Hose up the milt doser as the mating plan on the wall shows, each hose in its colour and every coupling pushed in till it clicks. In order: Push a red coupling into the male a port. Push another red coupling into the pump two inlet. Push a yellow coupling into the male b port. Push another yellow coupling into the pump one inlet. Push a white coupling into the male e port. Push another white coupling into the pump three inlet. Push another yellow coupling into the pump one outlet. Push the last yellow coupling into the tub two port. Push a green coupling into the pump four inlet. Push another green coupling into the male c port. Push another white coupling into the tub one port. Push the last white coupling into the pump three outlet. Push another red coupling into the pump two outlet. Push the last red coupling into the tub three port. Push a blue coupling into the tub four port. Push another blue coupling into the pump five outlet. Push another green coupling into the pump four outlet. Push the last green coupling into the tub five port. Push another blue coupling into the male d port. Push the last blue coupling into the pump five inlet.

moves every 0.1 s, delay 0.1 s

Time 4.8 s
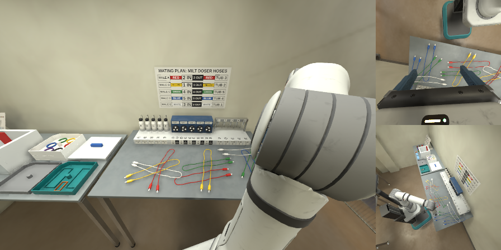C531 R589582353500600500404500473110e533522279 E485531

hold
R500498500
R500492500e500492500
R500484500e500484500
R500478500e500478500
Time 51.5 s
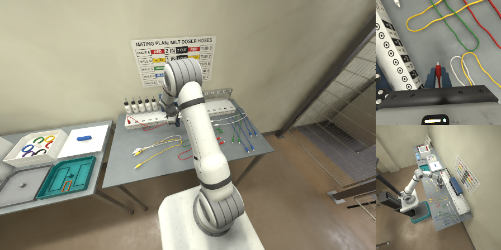C547 R482668405519597512482516403013e496545338 E483547

R495484508509522526500
R494485511510523525500
R493487514512524522500
R492488516514526519500
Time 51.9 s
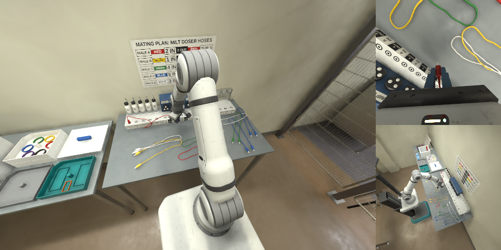C547 R480662408492597523451516414013e506538333 E483547

R491490519515527517500
R492492520514527515500
R495496517511521511500
R495499512507514509500
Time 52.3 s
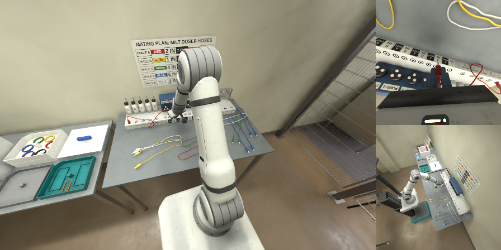C547 R477658416482587547419514443013e507536331 E483547

R495499509506510507500
R495499509505509507500
R496499509505509507500
R495502518507511508500
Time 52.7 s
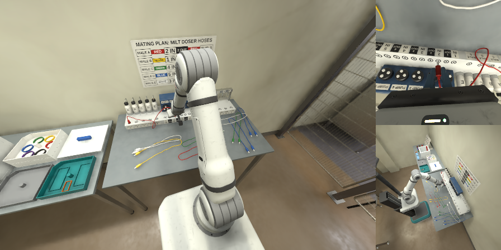C547 R475657421482579559408508461013e505537332 E483547

R491508532509513510500
R489514538508511508500
R491517533505506504500
R495515520
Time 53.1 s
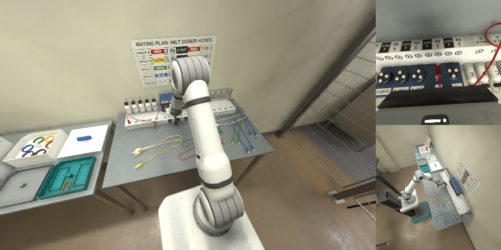C547 R472661431483571568403501475013e501544339 E483547

R498513508
R499510502
R500507500
R500503500
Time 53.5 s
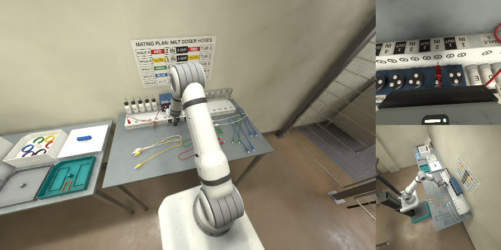C547 R471666437484570570403500477013e499550344 E483547

R500501499
R500501499
hold
hold
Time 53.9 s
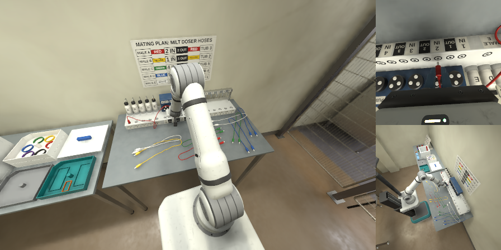C547 R471667436484570570403500477013e499550345 E483547

hold
R500503499
R499505498
R499507498
R500506499
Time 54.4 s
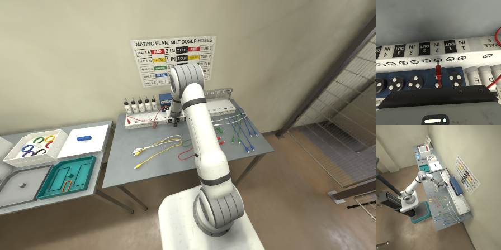C547 R471669436484570570403500477013e499551345 E483547

R500507500
R500506500
R500507499499500500500
R500507499
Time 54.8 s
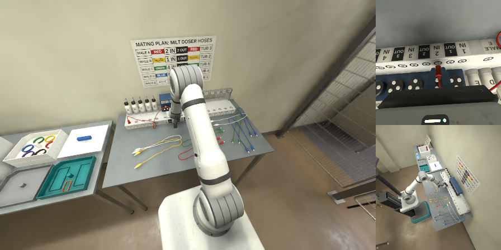C547 R471671436484569570403500477013e498553347 E483547

R500507499
hold
R500505499
hold
hold
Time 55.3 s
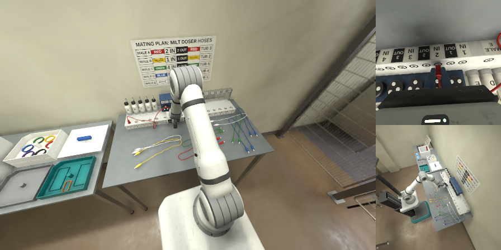C547 R471672436483569570403500477013e498553347 E483547

R500508499498500500500
R500510499
R500513499497500499500
R500515498
R500515498
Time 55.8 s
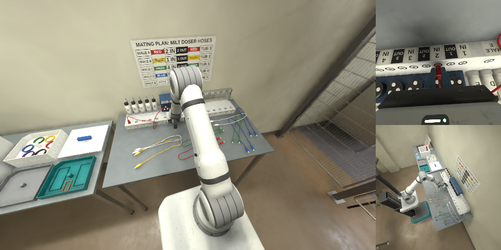C547 R470673437484569570403500477013e498554348 E483547

R501512498
hold
hold
R501504499498500500500
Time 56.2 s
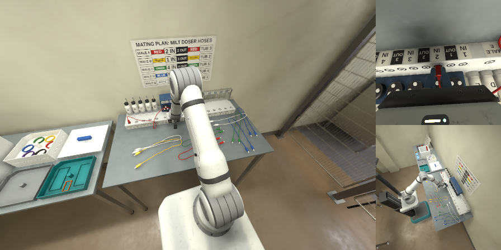C547 R470673437483569571403500477013e497554349 E483547

R500497499499500500500
R500496499
hold
R500496499
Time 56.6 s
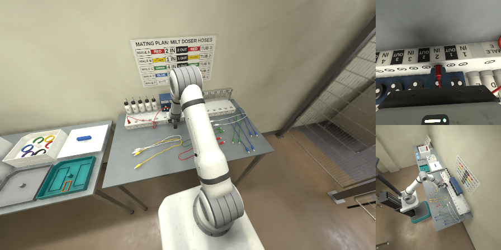C547 R471673436484570570403500477013e498554347 E483547

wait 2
R500499499
R500502499501500500510
R500503499501500500509
hold
